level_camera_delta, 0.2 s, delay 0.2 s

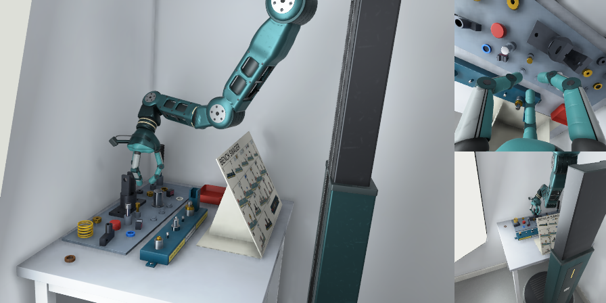R -231 430 1237, 2 100 -4, 30 3 95, 31, tips 0 -24 152, 21 12 152, -21 12 153. Base. Camera 563, 2 25 97, 100 -8 0

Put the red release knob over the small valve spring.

R455531429503538499514t500493500i506503500m493504500 B500500500
